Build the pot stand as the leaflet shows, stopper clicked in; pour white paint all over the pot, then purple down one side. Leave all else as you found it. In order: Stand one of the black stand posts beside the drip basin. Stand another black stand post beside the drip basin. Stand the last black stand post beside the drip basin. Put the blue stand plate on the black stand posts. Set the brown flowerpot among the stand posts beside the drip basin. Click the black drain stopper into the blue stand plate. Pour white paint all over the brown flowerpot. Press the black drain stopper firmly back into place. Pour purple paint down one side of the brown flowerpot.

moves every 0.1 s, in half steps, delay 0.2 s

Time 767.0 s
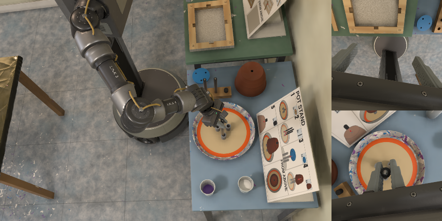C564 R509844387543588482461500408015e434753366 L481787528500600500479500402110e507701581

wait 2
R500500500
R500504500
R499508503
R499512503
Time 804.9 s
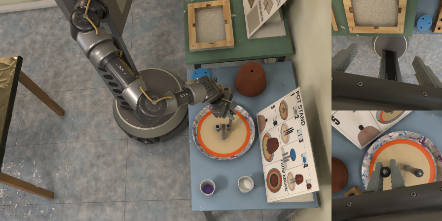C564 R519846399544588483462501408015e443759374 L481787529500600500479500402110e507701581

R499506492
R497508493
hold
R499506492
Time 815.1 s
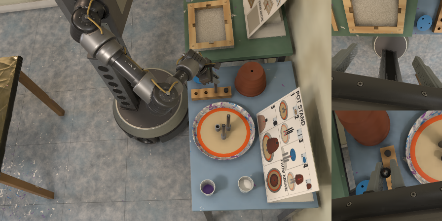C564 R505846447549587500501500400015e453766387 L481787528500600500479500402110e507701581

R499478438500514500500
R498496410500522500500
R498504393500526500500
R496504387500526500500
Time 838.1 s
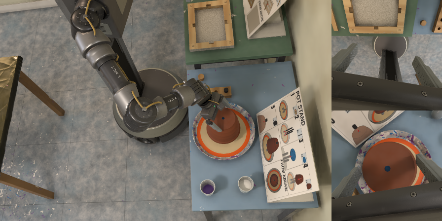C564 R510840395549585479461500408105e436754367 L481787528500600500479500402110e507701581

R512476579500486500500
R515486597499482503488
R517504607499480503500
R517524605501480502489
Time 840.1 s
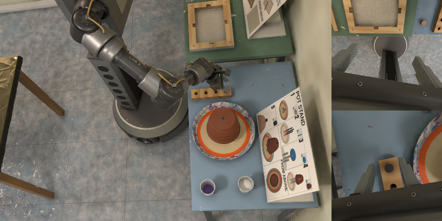C564 R517867447551586500501500400046e456774396 L481787529500600500479500402110e507701581

R499540498500500500496
R498538501
R500526500
R498516501
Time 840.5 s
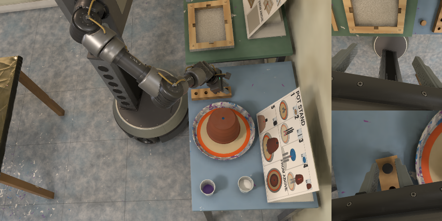C564 R517875447550586501501500400033e456778399 L481787528500600500479500402110e507701581

hold
hold
R500498500500500500467
hold
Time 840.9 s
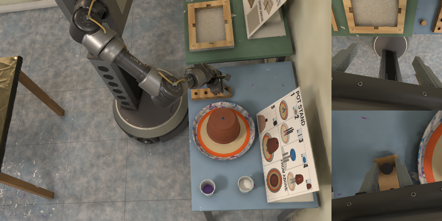C564 R517877447550586500501500400033e455779400 L481787529500600500479500402110e507701581

hold
R500500500
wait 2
R499478498
R498454490500504500500
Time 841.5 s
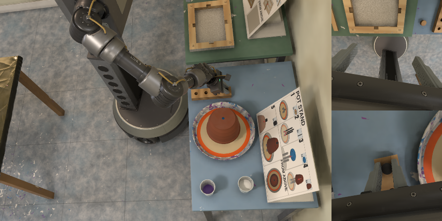C564 R517877447550586500501500400020e455779400 L481787529500600500479500402110e507701581

R497434467500510500500
R493426445500514500500
R491420430500516500500
R489416425500518500500
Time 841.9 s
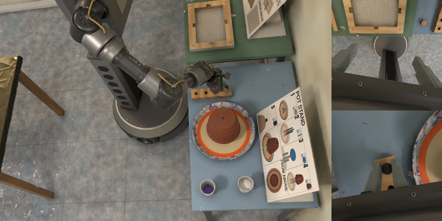C564 R516868443550586498497500400020e454773393 L481787529500600500479500402110e507701581

R490416422500520500500
R491414424500520500500e482442449
R491414424498520501500
R490416422499520503500
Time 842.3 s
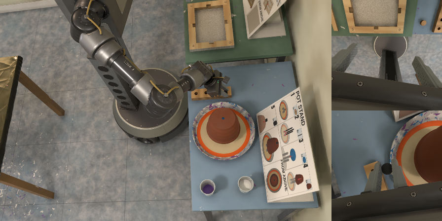C564 R514851428550586493485501401020e449763381 L481787528500600500479500402110e507701581

R487430415501520502500
R486446406500520500500
R486476402498520501500
R487504408500518500500
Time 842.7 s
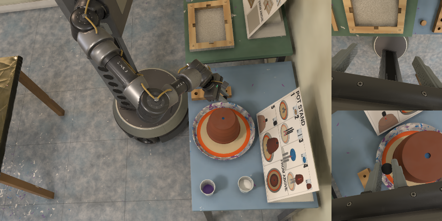C564 R512835412549586486471500404020e443752372 L481787529500600500479500402110e507701581

R490526433500512500500
R496532463500506500500
R499524487
R499510498
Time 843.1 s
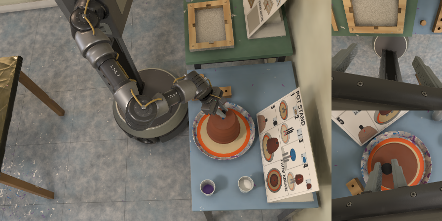C564 R510836396547586481462500408020e436753367 L481787528500600500479500402110e507701581

hold
hold
hold
R500502500
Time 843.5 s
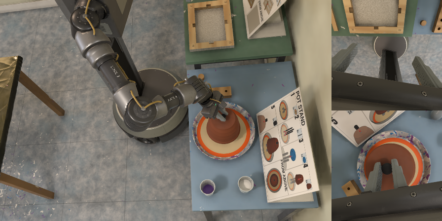C564 R510839395546586480461500408020e436753367 L481787529500600500479500402110e507701581

R500504500
R500508500
R500508500
R498508501
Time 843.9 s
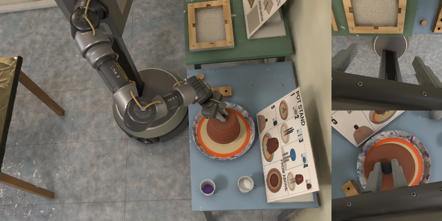C564 R510839395546586481461500408020e436754367 L481787528500600500479500402110e507701581

R498508501
R498508501
R500512500
R500516500
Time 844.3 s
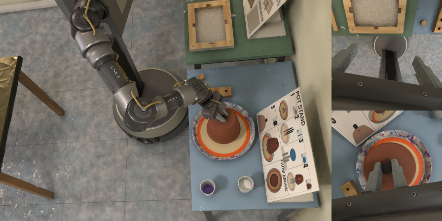C564 R510840395547586480461500408020e436754367 L481787529500600500479500402110e507701581

R500518500
R497522499
R497526499
R503502497500500500500
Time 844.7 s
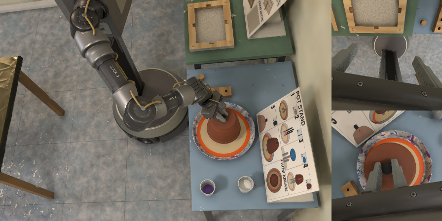C564 R510840396548586480461500408020e436755368 L481787529500600500479500402110e507701581

R501502497501500502500
hold
hold
hold
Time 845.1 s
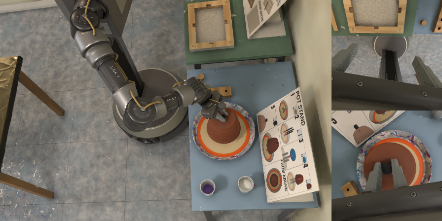C564 R510841395547586480461500408020e436755368 L481787528500600500479500402110e507701581

hold
hold
R499502498501500502522
R497502499
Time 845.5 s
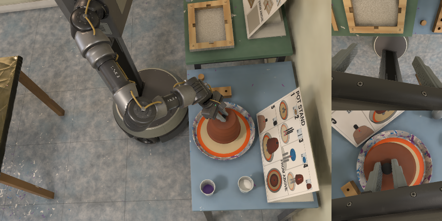C564 R510841395547586480461500408020e436755368 L481787529500600500479500402110e507701581

hold
hold
hold
hold
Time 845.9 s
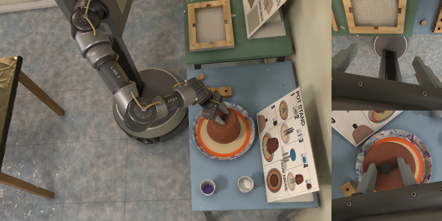C564 R510841395547586480461500408042e436755368 L481787528500600500479500402110e507701581

hold
R500476500
R500454496500500500504
R506440476497504497500
R510446451494506491508
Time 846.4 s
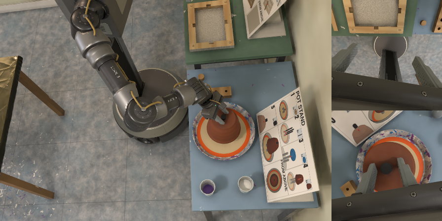C564 R510838395547586481461500408042e435753367 L481787528500600500479500402110e507701581

R518450422491510489500
R522454400490514485507
R525454391489514483500
R523456392489514483507
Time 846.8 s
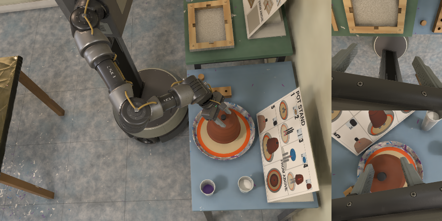C564 R512827384550582474456499410060e430748363 L481787529500600500479500402110e507701581

R524454393489514483500e469478482
R524454393488514481507
R523452392488514481500
R521456392488516481507
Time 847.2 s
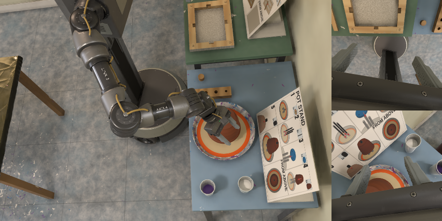C564 R517818362557574463447498415074e424744359 L481787528500600500479500402110e507701581

R524454393489516483500
R522458400491514482503
R518464417492510486500
R510474440494508490500
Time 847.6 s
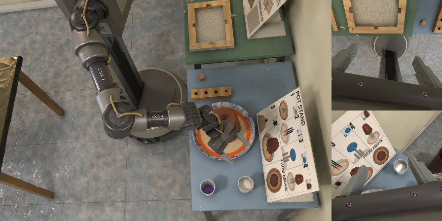C564 R522809340560563452438499421085e421743358 L481787528500600500479500402110e507701581

R506484467495504493500
hold
hold
hold
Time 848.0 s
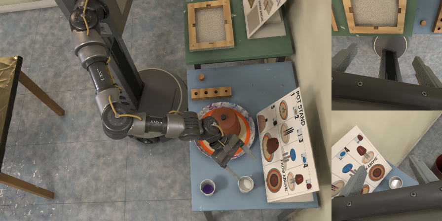C564 R524804329562557447435500424085e420742357 L481787528500600500479500402110e507701581

hold
hold
R500506500e503502501 L500506500e500506500
R500514500e503512501 L500516500e500516500
R501526502e502526499 L500528500e500528500
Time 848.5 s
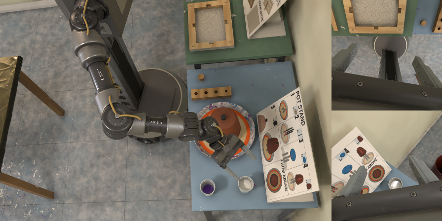C564 R524805329562557447435500424085e420743357 L481787528500600500479500402110e507701581

R501536502e500538500 L500538500e500538500
R500548500e503544501 L500548500e502548499
R500558500e503550501 L500558500e504556499
R500554500e503550501 L500554500e502554499
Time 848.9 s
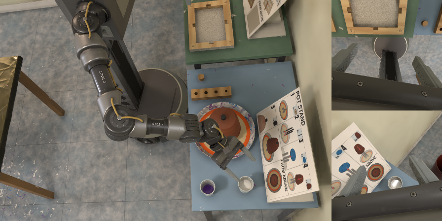C564 R524812329562557447435500424085e421749358 L481795528500600500479500402110e507709580

R500550500e500550500 L500550500e500550500
R500546500e500548500 L500546500e500546500
R498544501e500546500 L499544503e500544500
R498540501e500542500 L498540501e500542500
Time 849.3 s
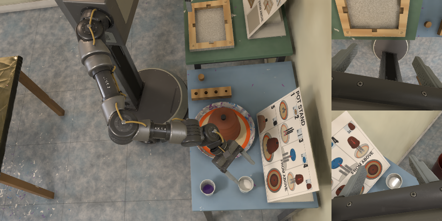C564 R524823329562557447435500424085e421759358 L481805528500600500479500402110e507719580

R500540500e500542500 L500542500e500542500
R500544500e500546500 L500546500e500546500
R500546500e500548500 L500546500e500546500
R500546500e500546500 L500546500e500546500
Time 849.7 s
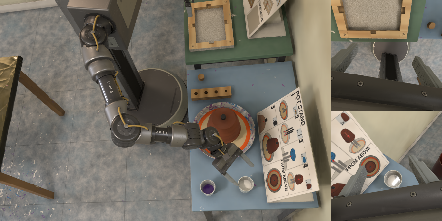C564 R524832329562557447435500424085e421768358 L481814528500600500479500402110e508728580

R500544500e500544500 L500544500e500544500
R501542502e500544500 L500542500e500542500
R499542503e500544500 L501540502e498542501
R498544501e500544500 L501544502e500544500
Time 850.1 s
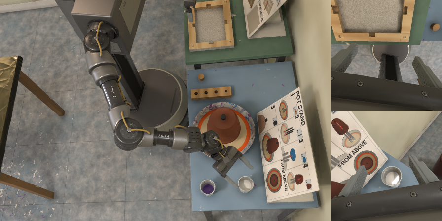C564 R524841329562557447435500424085e421777358 L481823528500600500479500402110e508737580

R500542500e500542500 L500544500e500544500
R500542500e502542499 L498544501e500544500
R500540500e500544500 L498540501e498540501
R500532500e497540499 L500532500e497534503
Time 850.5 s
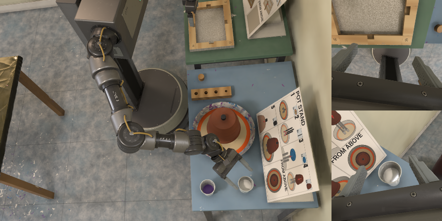C564 R524850329562557447435500424085e421786358 L481832528500600500479500402110e508746580

R500520500e499528498 L500520500e497522503
hold
hold
hold
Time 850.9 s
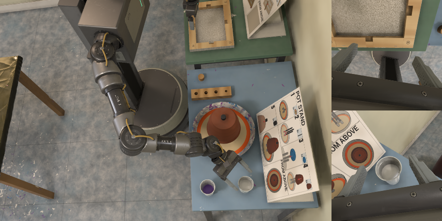C564 R525854329562557447435500424085e420792357 L481836528500600500479500402110e507751581

hold
L500502500
R500502500
R502514499
R507534495
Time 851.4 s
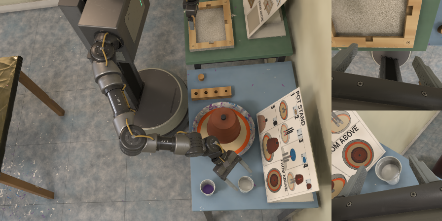C564 R524854329562557447435500424085e420792357 L481837528500600500479500402110e507751581

R511556491500500500497
R517572489
R519574488500500500496
R519566488
